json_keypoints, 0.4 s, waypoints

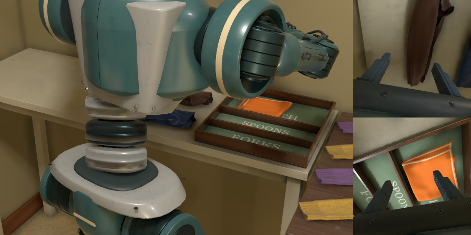R 501 38 80, 3 -1 -100, 99 11 3, 79. L 476 296 77, -1 0 -100, -99 -10 1, 80. Base. Camera -727 -658 719, 70 54 -46, 61 -79 1
{"right": {"points": [497.5, 38.7, 199.9, 451.9, 32.5, 78.6, 549.8, 43.6, 81.3]}, "left": {"points": [477.4, 296.1, 197.5, 426.5, 290.9, 77.9, 526.0, 301.2, 77.0]}, "base": [0.0, 0.0, 0.000]}

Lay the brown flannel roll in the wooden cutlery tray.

{"right": {"points": [499.3, 45.2, 198.3, 454.0, 39.3, 76.8, 552.4, 50.3, 80.0]}, "left": {"points": [477.5, 295.7, 197.6, 426.6, 290.6, 78.1, 526.1, 301.0, 77.2]}}
